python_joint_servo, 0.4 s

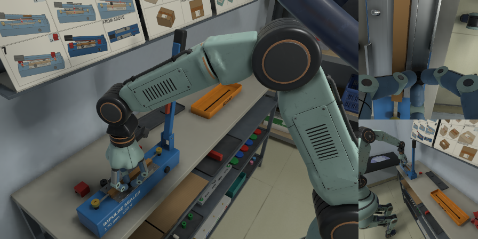R joints -20 16 96 -4 58 -135, 448 163 931, 0 0 -100, -92 40 0, 9, tips 0 -11 144, 12 6 144, -12 5 144. Torso joints 165. Base. Camera 51 498 1489, 47 -68 -57, -82 -58 1
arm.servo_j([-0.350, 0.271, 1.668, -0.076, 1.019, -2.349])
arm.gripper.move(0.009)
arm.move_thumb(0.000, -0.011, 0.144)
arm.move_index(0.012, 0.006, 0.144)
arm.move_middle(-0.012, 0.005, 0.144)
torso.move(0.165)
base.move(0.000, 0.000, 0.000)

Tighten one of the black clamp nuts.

arm.servo_j([-0.352, 0.273, 1.673, -0.083, 1.010, -1.384])
arm.gripper.move(0.000)
arm.move_thumb(0.000, -0.005, 0.141)
arm.move_index(-0.001, -0.001, 0.137)
arm.move_middle(0.001, -0.001, 0.137)
